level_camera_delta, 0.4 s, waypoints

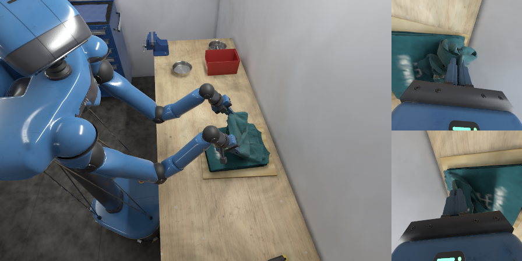R 224 921 545, 62 77 11, -77 63 -8, 4. L 214 907 772, 63 77 6, 76 -64 13, 7. Base. Camera 1991, 2 81 58, 100 -3 0

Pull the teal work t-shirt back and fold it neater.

R413550488502504477496 L419560489503503478497 B500500500
